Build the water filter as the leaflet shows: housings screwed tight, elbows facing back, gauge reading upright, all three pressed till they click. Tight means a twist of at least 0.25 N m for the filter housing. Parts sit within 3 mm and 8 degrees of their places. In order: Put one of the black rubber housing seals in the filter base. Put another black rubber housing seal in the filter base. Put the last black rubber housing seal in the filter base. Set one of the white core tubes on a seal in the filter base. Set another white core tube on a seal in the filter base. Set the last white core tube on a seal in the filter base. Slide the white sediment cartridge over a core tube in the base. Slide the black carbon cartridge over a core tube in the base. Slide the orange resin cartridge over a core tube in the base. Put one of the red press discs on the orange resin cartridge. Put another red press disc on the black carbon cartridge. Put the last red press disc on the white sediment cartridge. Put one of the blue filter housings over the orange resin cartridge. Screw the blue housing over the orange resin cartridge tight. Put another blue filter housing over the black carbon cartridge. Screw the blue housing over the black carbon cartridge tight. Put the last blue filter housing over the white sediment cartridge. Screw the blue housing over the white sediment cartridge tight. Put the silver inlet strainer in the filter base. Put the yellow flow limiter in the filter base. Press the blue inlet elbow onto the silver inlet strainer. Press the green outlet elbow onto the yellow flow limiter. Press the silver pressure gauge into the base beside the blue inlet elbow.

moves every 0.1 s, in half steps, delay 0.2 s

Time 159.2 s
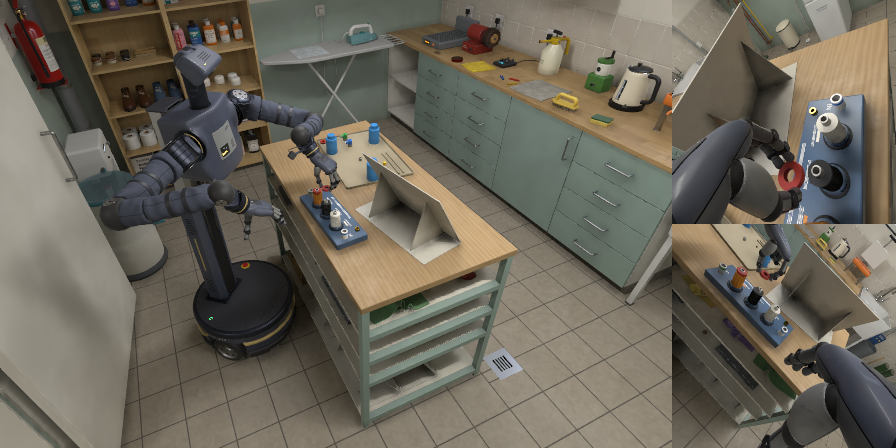C539 R430708506500600500578500562096t515488623i521606624m504606625r487607622l472604602e336672485 L478728589500600501410499544029t515477624i524433625m506432626r490457556l478458551e465702677

hold
Lt502490498i499505499r500500501
L498502500500500498500
L494512498503500484500
L490524496507500468500
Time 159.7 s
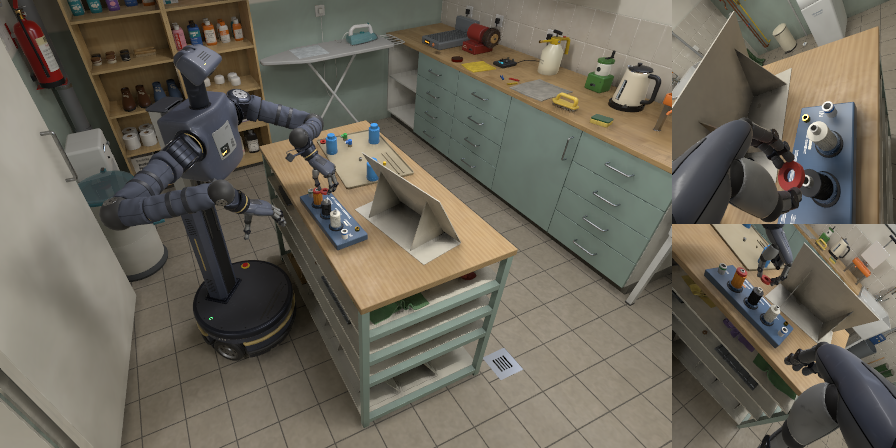C539 R431707506500600500578500562096t515488623i521606624m504606625r487607622l472604602e336672485 L478728587500600500411500545029t515477625i524433625m506432626r490457556l478458551e465702676

L488534497510500463500
L488536497511500469500
L492530498505500482500
L498520500
L502510502
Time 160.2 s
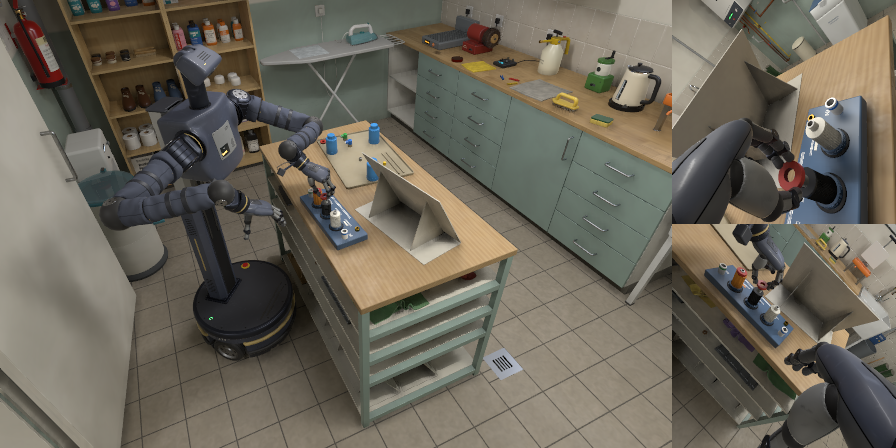C539 R430708506500600500578500562096t515488623i521606624m504606625r487607622l472604602e336672485 L476735587525597506413519546029t516477625i524433625m506433626r490457557l478458551e464705673

L502504502
L504502504
L504500506
L506500502
L508500498500500502500
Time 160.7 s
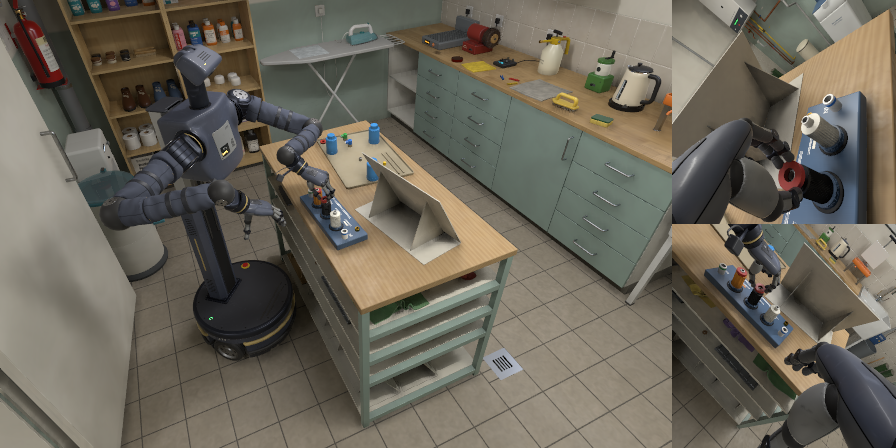C539 R430708506500600500578500562096t515488623i521606624m504606625r487607622l472604602e336672485 L477738587526596506413520546029t516477625i524433625m506433626r490457557l478458551e464706674

L506500500498500508500t500491499m500505498
L504502504495500516500
L504504504491500524500e499500524
L504504502489500529500
L504504502491500524500
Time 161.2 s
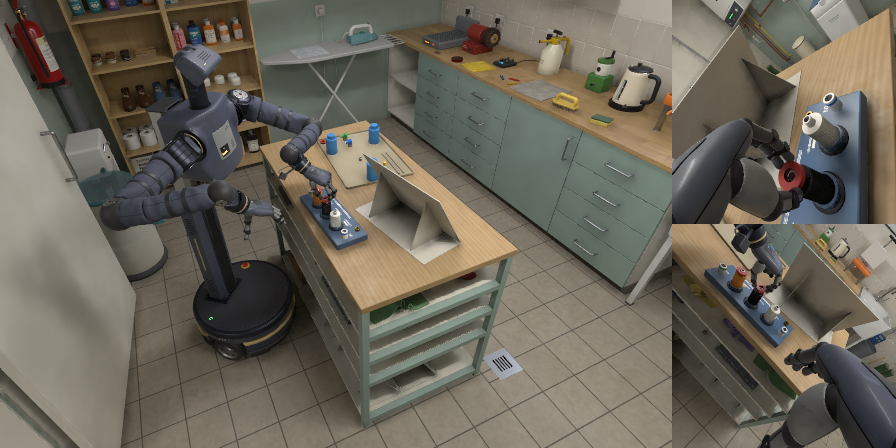C539 R430708506501600500578500562096t515488623i521606624m504606625r487607622l472604602e336672485 L478738587518598504412514545029t515477625i524433625m507433625r490457557l478458551e464706676

L500504500493500516500
L500500500496500508500
hold
hold
Lt500489498
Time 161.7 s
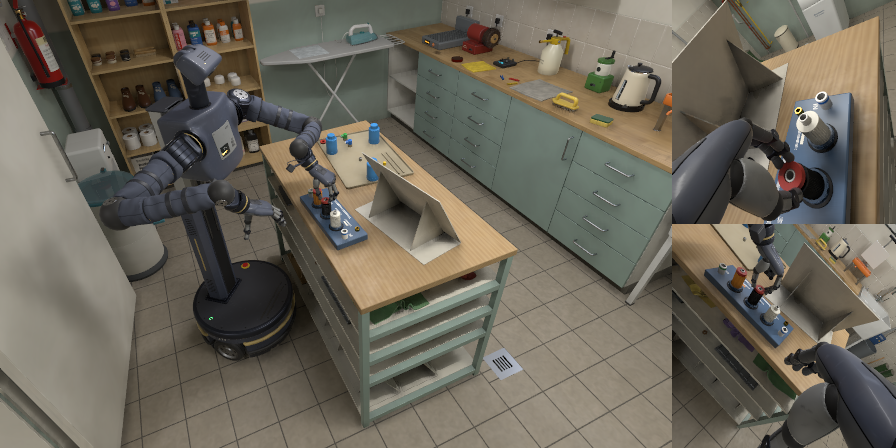C539 R431708506500600500578500562096t515488623i521606624m504606625r487607622l472604602e336672485 L478739587502600498411502545029t515477625i524433625m507433625r490457557l478458551e463707679

L500502502t500492498i499503499m500503499
L500506500t500497500i500501500m500501500
L500508500t500501500i500499500m500499500
L498506500t500502500i500498500m500498500
Lt500503500i500497500m500497500
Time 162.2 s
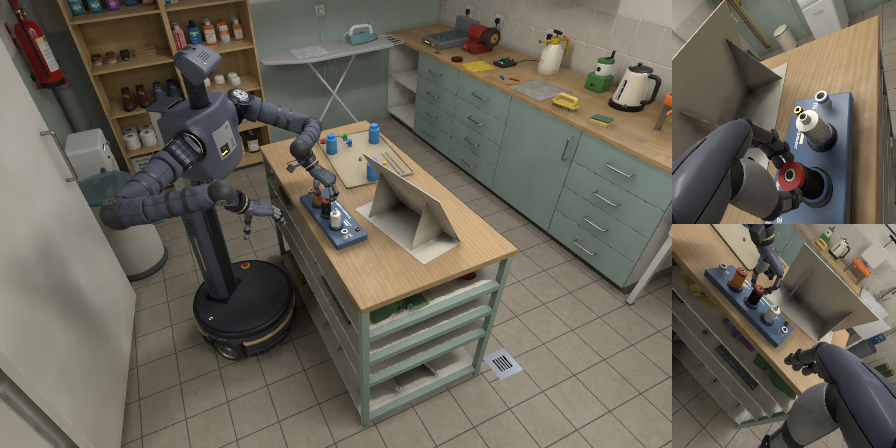C539 R431708506500600500578500562096t515488623i521606624m504606625r487607622l472604602e336672485 L478740587502600498411502545031t515478625i524432626m507432626r490457557l478458551e463707679

Lt500504500i500496500m500496500
Lt500507500i500491500m500491500r500502504l501502502
Lr500501504l500501503
L500494500t500503500r500502506l500502505
L500474502r500500504l500501503
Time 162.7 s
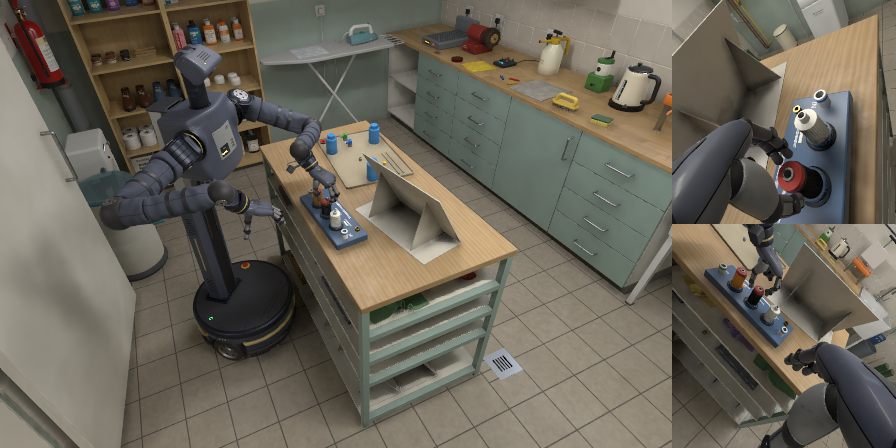C539 R431708506500600500578500562096t515488623i521606624m504606625r487607622l472604602e336672485 L478740587502600498411502545047t515485625i524423626m507423626r490458560l478459553e463707679

L500452510t500499500r500500502
L500448540500496500500r500500502l501500502
L499458576500490500500e503474560
L499478600500488500500
L499496610500488502500r500501501l500500502
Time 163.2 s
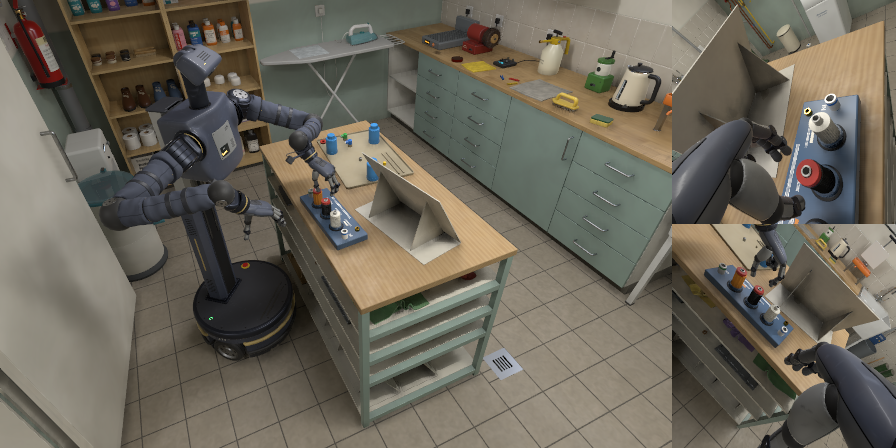C539 R430708506500600500578500562096t515488623i521606624m504606625r487607622l472604602e336672485 L478730596502600498409503542048t515485625i524422626m507421626r490459564l479460558e464703685

L499504612502488502500
L497506610502488502500r500501501
L497504610500486500500
L497504610500486500500e445472607
L499504612502488502500
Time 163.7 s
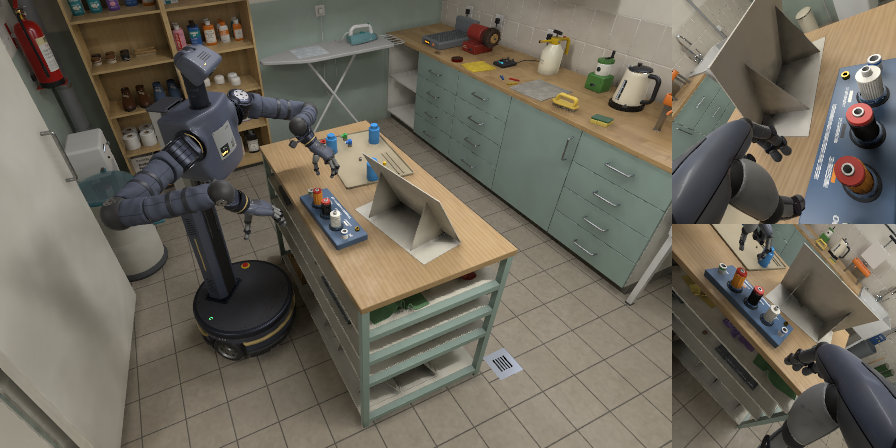C539 R431708506500600500578500562096t515488623i521606624m504606625r487607622l472604602e336672485 L477730626502600498405502530048t515485625i524422626m507421626r490460566l478461560e455701713

L499504612502488502500
L499504610500488500500
L497504610500486500500
L497504610500486502500
L499504610500488502500
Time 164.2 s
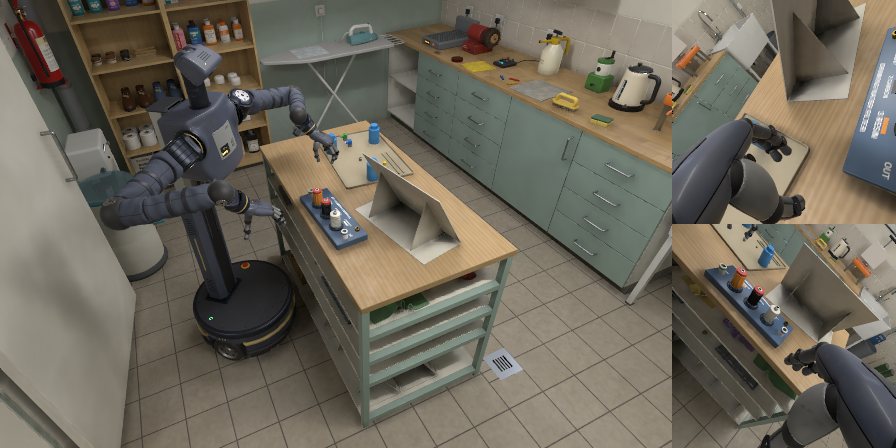C539 R431708506500600500578500562096t515488623i521606624m504606625r487607622l472604602e336672485 L477731656502600499402502519048t515485625i524422626m507421626r490460566l478461560e434688740

L499504612502488500500
L499504612502486500500
L499504610500486502500
L499504610500488502500e413428514
L499504612500488500500e418438506
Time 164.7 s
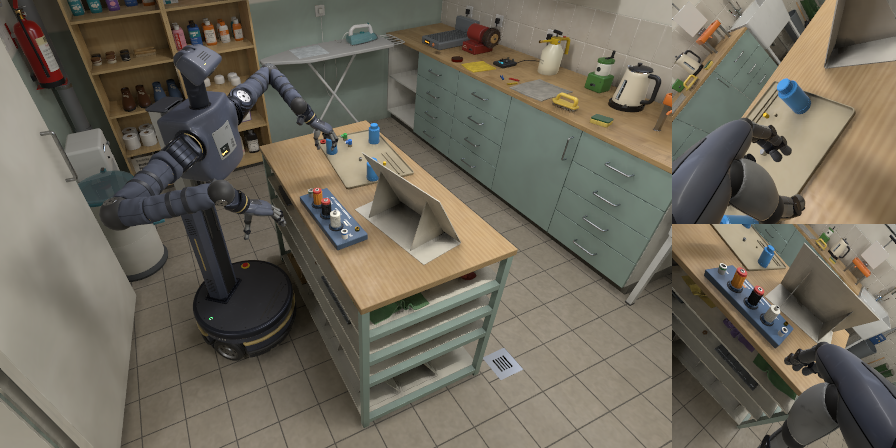C539 R430708506500600500578500562096t515488623i521606624m504606625r487607622l472604602e336672485 L477733686501600499400501507048t515485625i524422626m507421626r490460566l478461560e407665753

L497504612500486500500
L497504612500486500500
L499504610500486500500
L499504610502488500500
L499504610502488500500
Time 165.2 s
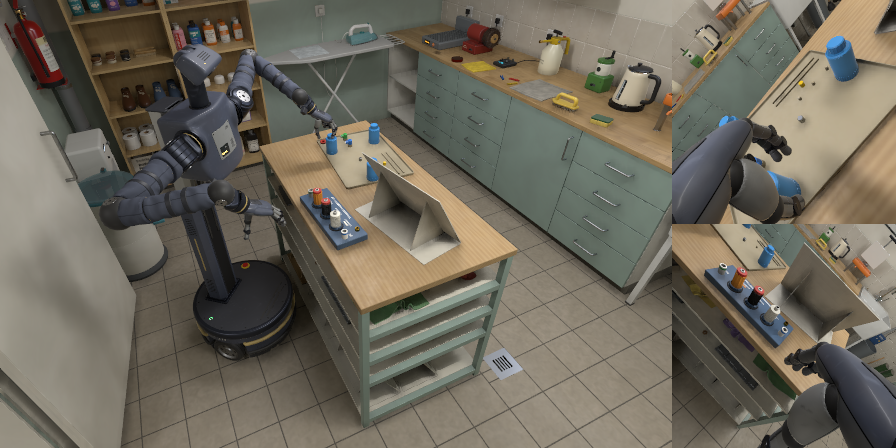C539 R430708506500600500578500562096t515488623i521606624m504606625r487607622l472604602e336672485 L476734716501600499400500494048t515485625i524422626m507421626r490460566l478461560e389651753

L499504612500486500500
L499508610500486502500e492480492
L499520606500486502500
L498538598500486500500
L497564576502490500500
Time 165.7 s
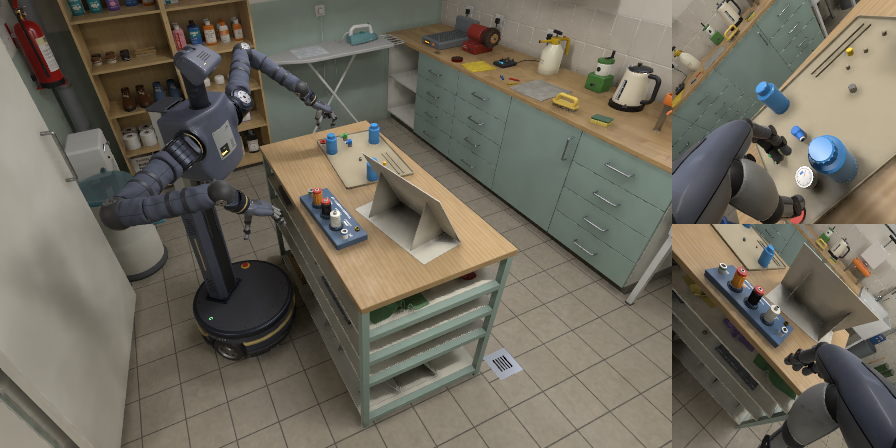C539 R430708506501600500578500562096t515488623i521606624m504606625r487607622l472604602e336672485 L476736746500600499402500482048t515485625i524422626m507421626r490460566l478461560e386644750

L500582550
L501576524
L500556508
L500528500
hold
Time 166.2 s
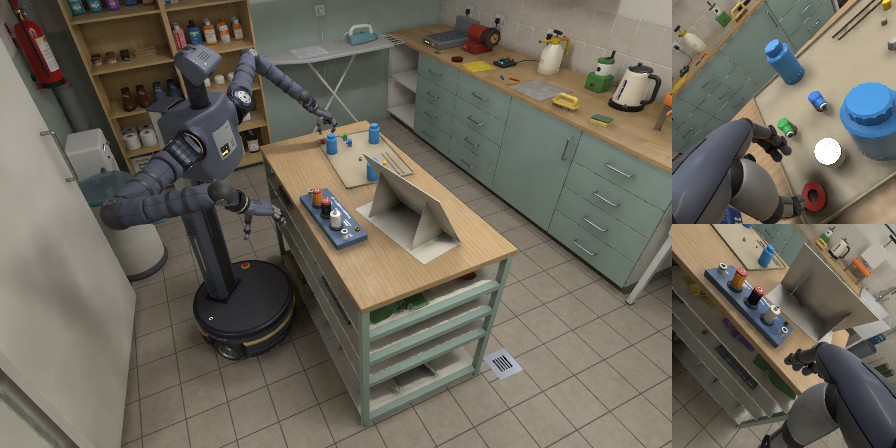C539 R431707506500600500578500562096t515488623i521606624m504606625r487607622l472604602e336672485 L476754758500600500402499478048t515485625i524422626m507421626r490460566l478461560e392653753

hold
hold
L500516500t500495500i500505500m500505500
L498532500t500492500i500508500m500508500
L498532498t501493499i500503500m500503499r500500499l501500499
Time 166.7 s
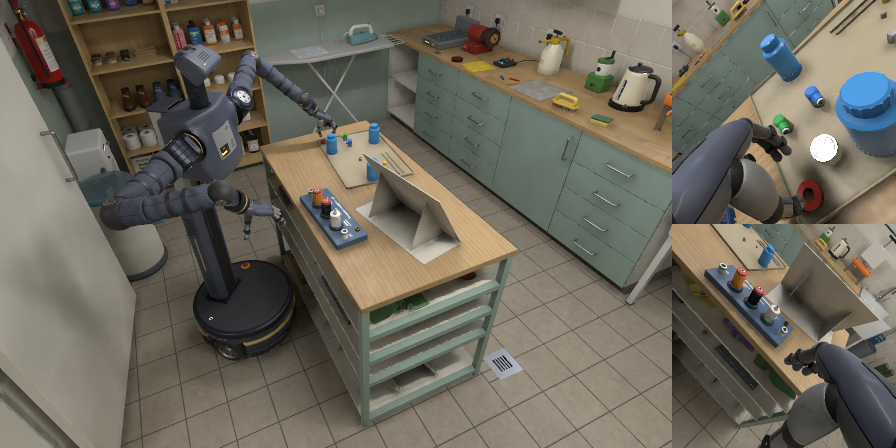C539 R430708506501600500578500562096t515488623i521606624m504606625r487607622l472604602e336672485 L476756758500600500402500478046t515484625i524423626m507423626r490460566l478461560e392655754

L500524498i500503500m500503500r500499500l501500500
L502518500t500497499m500502499
L506514502t500494499i499504499m500504499r500500499l500500499
L512506503t500501500i500501500m500501500r500500501l500501500
L514502503t500498500i500503500m500502500r500500499
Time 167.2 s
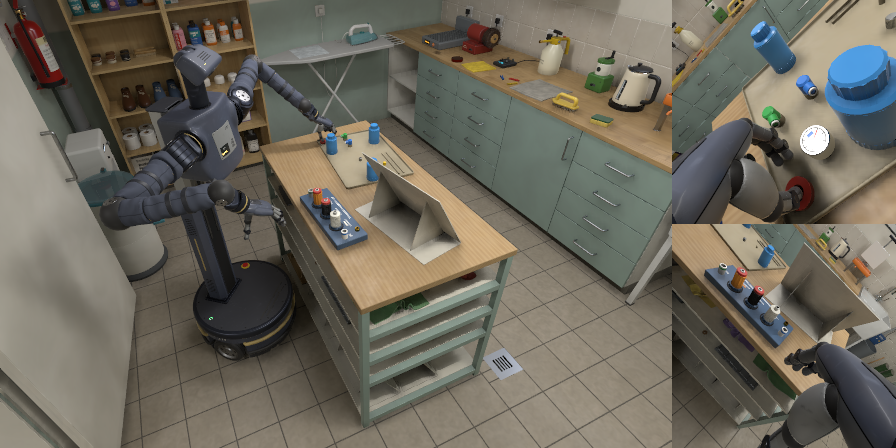C539 R430708506501600500578500562096t515488623i521606624m504606625r487607622l472604602e336672485 L476763758500600500402500478030t515475624i524430625m507430625r490460566l479460559e394660755

L516500503t500500501m500502501r500500501l500500501
L516500505t500498500i500501500m500501500
L514496503t500493498i500503499m500503499r500500498l500499498
L510492504t499500500i500501500m500501500r500500501l501500500
L502486502r500500501
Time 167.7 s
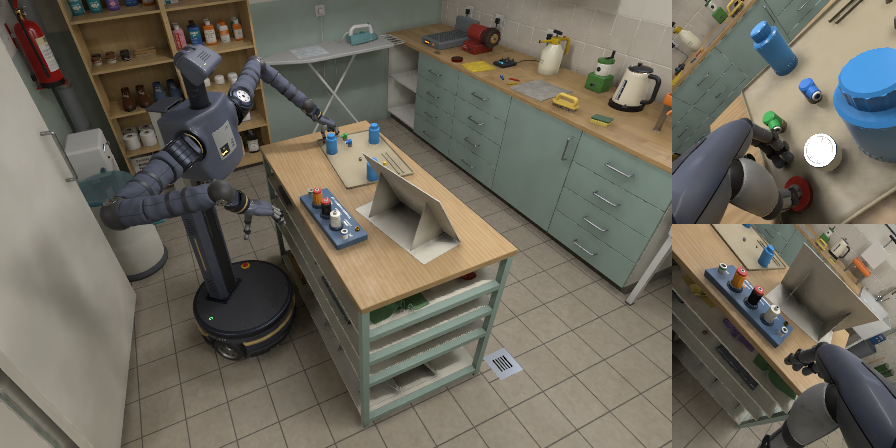C539 R431708506500600500578500562096t515488623i521606624m504606625r487607622l472604602e336672485 L480763759500600500402500478025t515472624i524433625m507432625r490460566l479461559e398661754

L490484498t500503501r500500501l500500501
L476486495
L470492493
L480498495
hold
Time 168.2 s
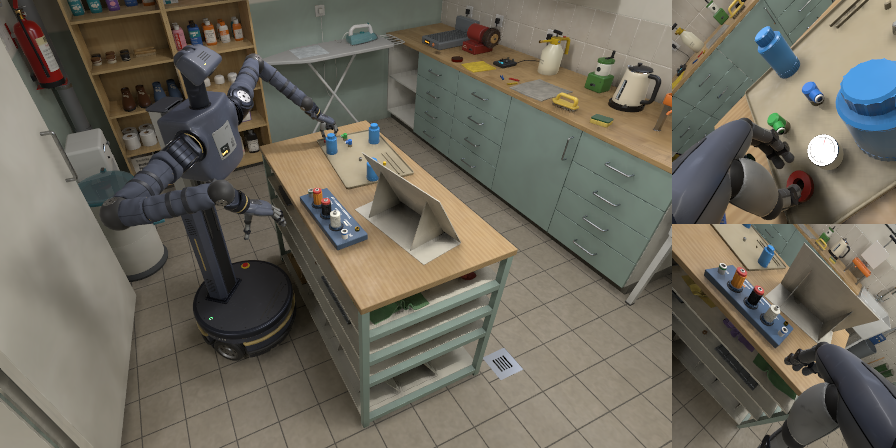C539 R430708506500600500578500562096t515488623i521606624m504606625r487607622l472604602e336672485 L477760758500600500402500478025t515473624i524433625m507432625r490460566l479461560e394658754

hold
hold
L498502500t500504500i500496500m500496500
L496502500t500512500i500488500m500489500
L498504500
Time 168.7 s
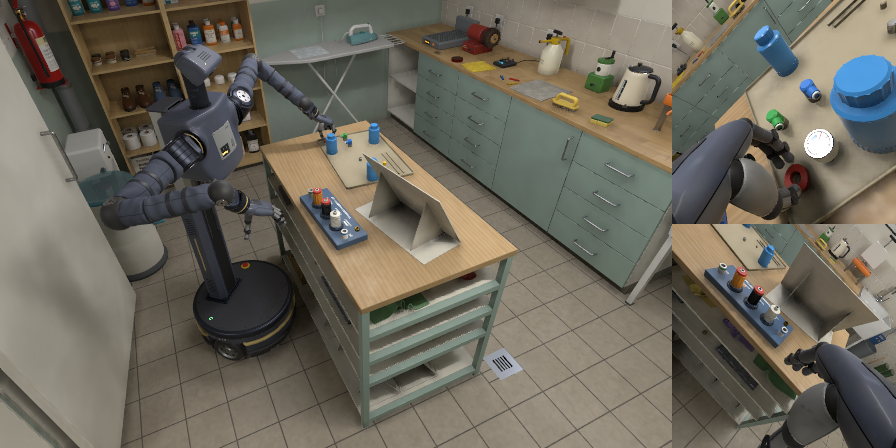C539 R431708506500600500578500562096t515488623i521606624m504606625r487607622l472604602e336672485 L476760758500600500402500478027t515474624i524432625m507432625r490460566l479461560e393658754

L498504500t500507500
L500508500
L500510500
L500512500
L500510500
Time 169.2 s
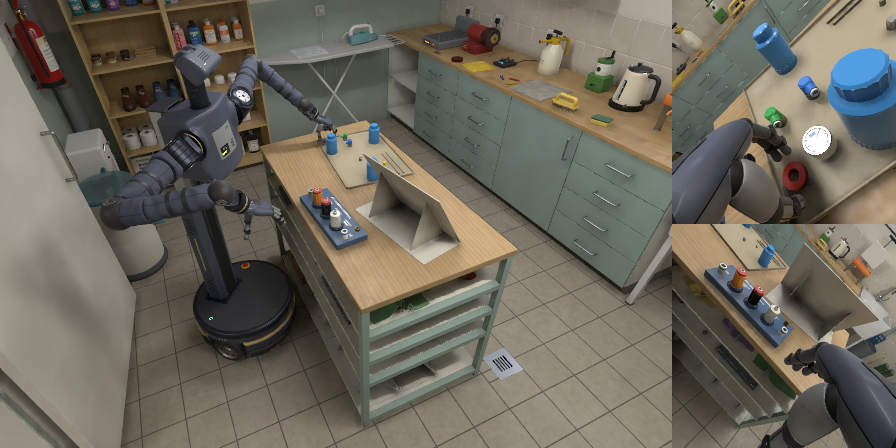C539 R431708506500600500578500562096t515488623i521606624m504606625r487607622l472604602e336672485 L475762758500600500402500478048t515485624i524421625m507422625r490460566l479461560e393659755

L500506500
hold
hold
L498502498t500495500i500504500m500504500
L498504498t500494500i500505500m500505500
Li500505500m500505500
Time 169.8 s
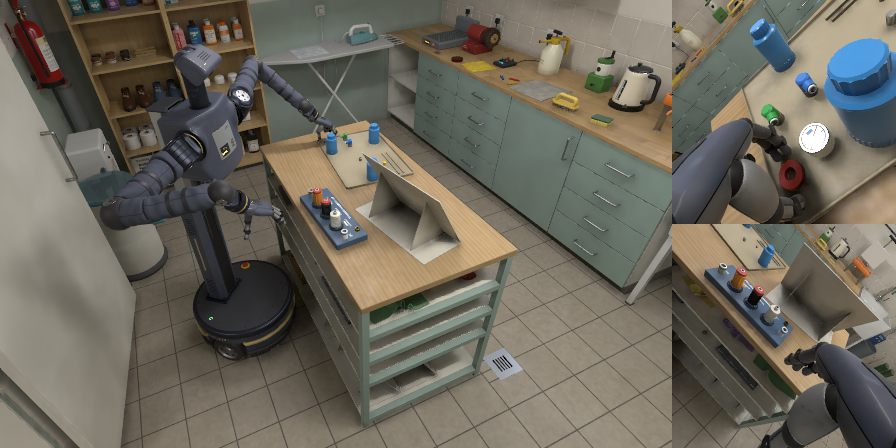C539 R431708506500600500578500562096t515488623i521606624m504606625r487607622l472604602e336672485 L475763758500600500402500478048t515485624i524421625m507422625r490460566l479461560e394660755

Lt500496500i500505500m500505500
Lt500496500i500505500m500505500
Lt500496500i500505500m500505500
Lt500495500i500505500m500505500
Lt500498500i500505500m500505500
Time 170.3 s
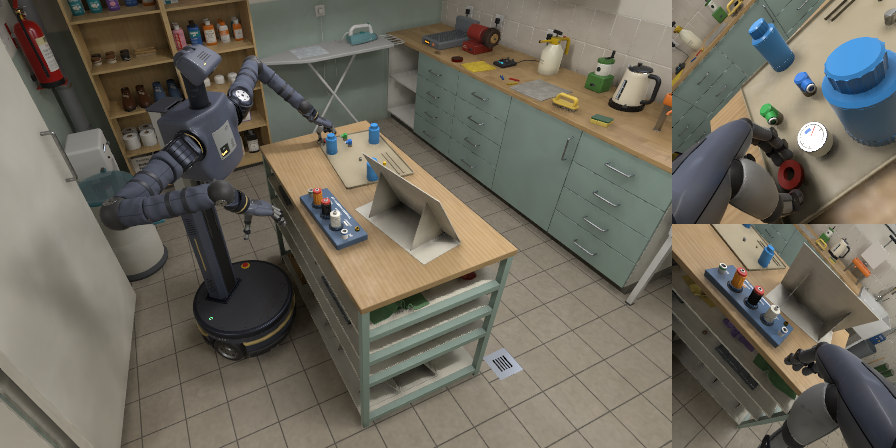C539 R430708506501600500578500562096t515488623i521606624m504606625r487607622l472604602e336672485 L475764758500600500402500478033t515478625i524430625m507430625r490460566l479461560e394661755

Li500501500m500501500
L500498502t500493499i499502499m500502499r500500499l500500499
L500476500t501488497i499503498m500504498r500500497l500500497
L502448500t501487497i499505499m499505498l501500497
L500420494m499506498r500500497e479444489
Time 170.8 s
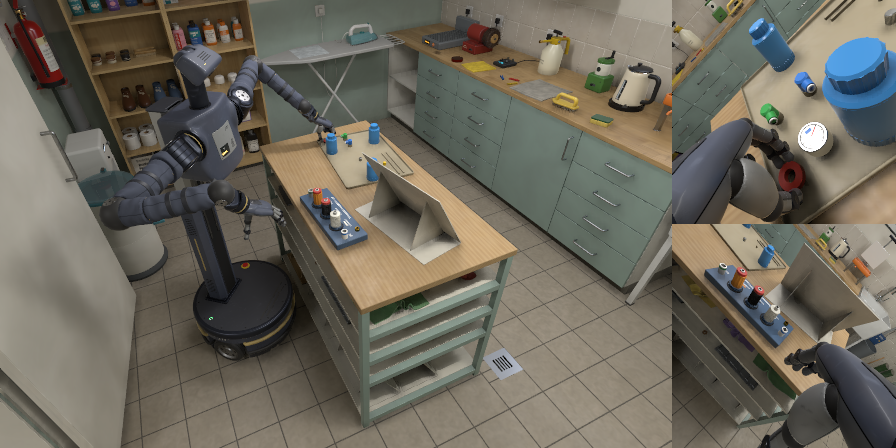C539 R431708506500600500578500562096t515488623i521606624m504606625r487607622l472604602e336672485 L475762758500600500402500478030t515477625i524432625m507432625r490460565l478461558e393659754

L499402486i499506499r500500497l501499498
L503400468m500506498l501500498
L503412444r500500497l500500498
L506436422l500500498
L508458406r500499497l500500498
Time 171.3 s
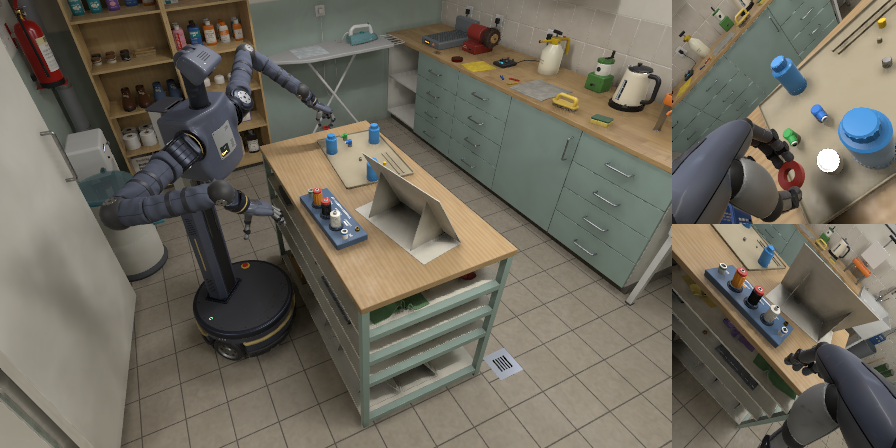C539 R430708506500600500578500562096t515488623i521606624m504606625r487607622l472604602e336672485 L476738751500600500402500478029t515476624i523432625m506432625r490460561l479460555e386644751

L507478396498502500500
L507490394r500499498l500499498
L507496392500502500500
L507498392
L507498390t500489498r499499499l500499499
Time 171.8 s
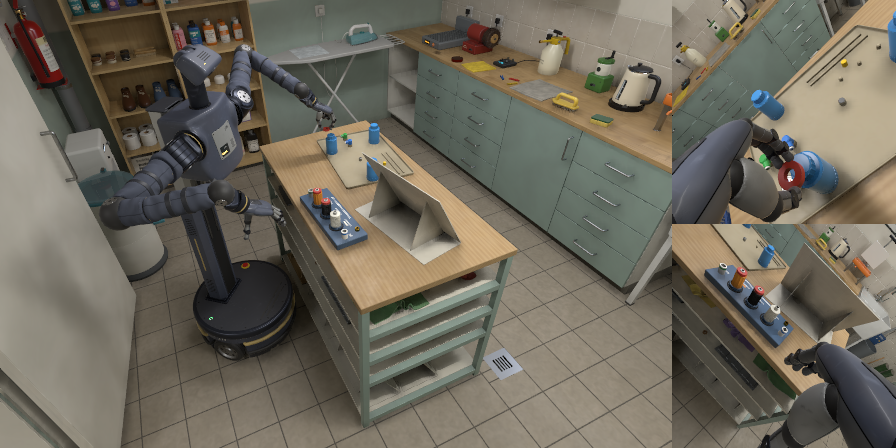C539 R430707506500600500578500562096t515488623i521606624m504606625r487607622l472604602e336672485 L477732723500600500402500479029t515476624i523432625m506432625r490459557l478459552e388649752

L509498389
L509498391
L507498392500502500500r500499499
L507498392
L507498392
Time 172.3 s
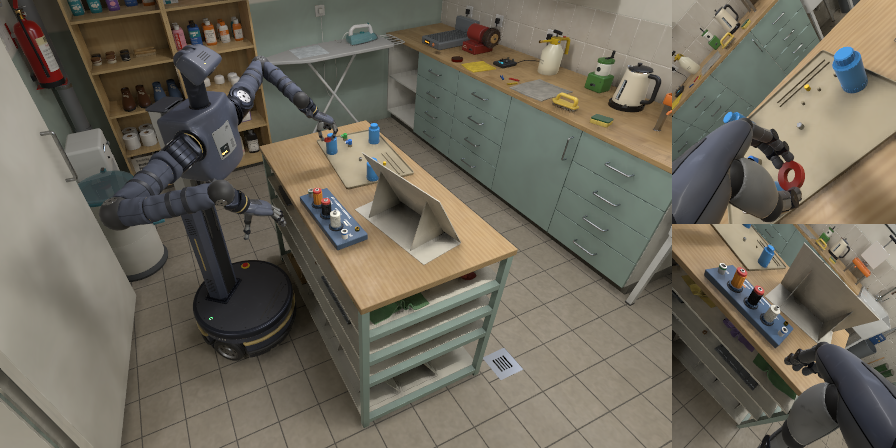C539 R431707506501600500578500562096t515488623i521606624m504606625r487607622l472604602e336672485 L479731694500600500402500480029t514476624i523432625m506432625r490458556l478458551e408666753

L507498390500502502500
L507498390e609592433
L507498392
L507498392
L505498390500502500500
